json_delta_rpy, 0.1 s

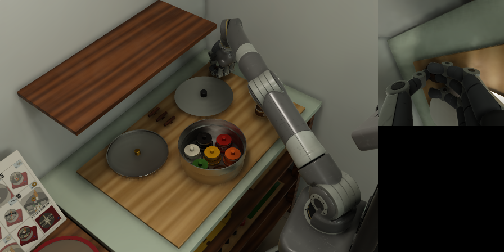R 716 -513 33, 28 -15 -95, -84 43 -32, 11, tips 0 -37 178, 30 -17 152, 0 -3 168, -30 -16 152. Base. Camera 4 872 1321, 37 -58 -73, -86 -50 -4

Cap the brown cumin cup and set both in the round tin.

{"arm": {"grip": 0.00, "thumb": {"thumb_x": 0.0, "thumb_y": 2.3, "thumb_z": 0.3}}}
